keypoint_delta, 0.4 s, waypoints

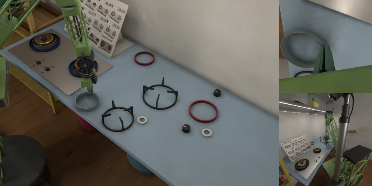R -266 1195 1222, 0 100 0, 20 0 98, 3. Base. Camera 2077, 0 70 72, 100 0 0

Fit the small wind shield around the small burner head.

R498449506502500505500500496 B500500500
